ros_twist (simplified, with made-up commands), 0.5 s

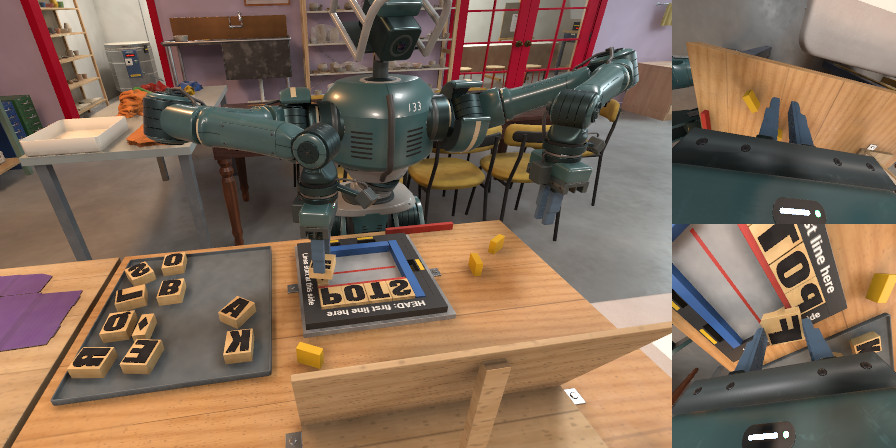R 417 -191 90, 1 0 -100, 96 -26 1, 49. L 382 260 115, 0 1 -100, 100 2 0, 14. Base. Camera 978 -230 482, -86 10 -50, 13 99 -2

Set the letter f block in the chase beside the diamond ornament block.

right_twist: {linear: {x: -0.034, y: 0.058, z: -0.030}, angular: {x: 0.00, y: 0.00, z: 0.50}}
right_gripper: {position: 0.042}
left_twist: {linear: {x: 0.000, y: 0.000, z: 0.000}, angular: {x: 0.00, y: 0.00, z: 0.00}}
left_gripper: {position: 0.014}
cmd_vel: {linear: {x: 0.000, y: 0.000}, angular: {z: 0.000}}
